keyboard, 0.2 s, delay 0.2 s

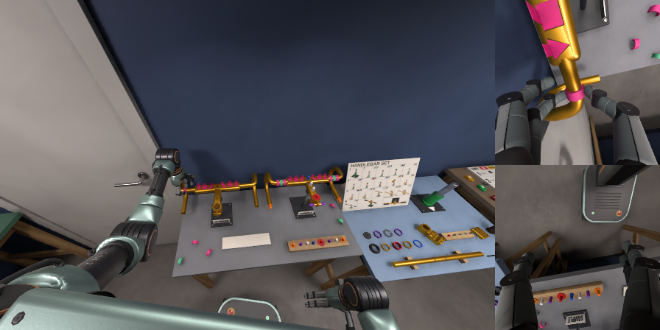R 285 749 42, -2 100 -1, -100 -2 5, 126, tips 0 -75 146, 12 74 147, -12 74 147. L -310 691 472, 2 100 2, -20 2 -98, 34, tips 0 18 145, 12 -42 147, -12 -24 148. Base. Head 6 47. Camera 1693, 0 73 68, 100 0 0

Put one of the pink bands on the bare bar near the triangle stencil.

L> z10 thumb 0 5 0 index 0 1 0 middle 0 -4 0
